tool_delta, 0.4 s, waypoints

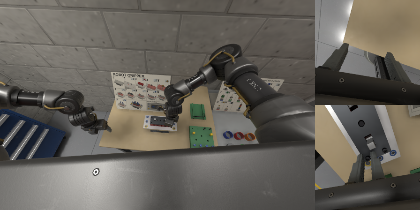R 79 680 261, 0 100 0, 31 0 95, 14. L -333 643 198, 0 100 0, 100 0 6, 76. Base. Camera 794, 0 86 51, 100 0 0

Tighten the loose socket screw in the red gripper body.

R499500500500500395500 L500500500 B500500500
